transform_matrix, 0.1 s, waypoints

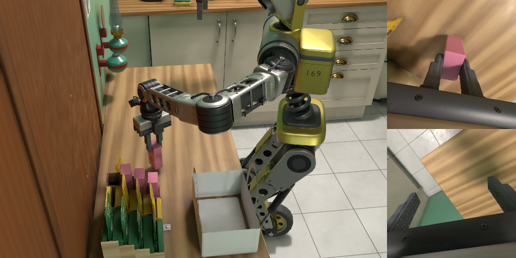R 380 -349 308, 0 0 -100, 0 100 0, 110. L 412 310 97, 0 0 -100, -70 -71 0, 27. Base. Camera 61 1336 949, 17 -79 -59, -98 -21 0
right matrix: -1.000 0.000 -0.003 0.380 0.000 1.000 -0.001 -0.349 0.003 -0.001 -1.000 0.308; gripper: 0.110
left matrix: 0.713 -0.701 0.000 0.412 -0.701 -0.713 -0.001 0.310 0.001 0.001 -1.000 0.097; gripper: 0.027
base: 0.000 0.000 0.000

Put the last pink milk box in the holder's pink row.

right matrix: -1.000 0.000 0.000 0.380 0.000 1.000 0.000 -0.348 0.000 0.000 -1.000 0.308
left matrix: 0.713 -0.702 0.001 0.419 -0.702 -0.713 -0.001 0.320 0.001 0.001 -1.000 0.198; gripper: 0.026
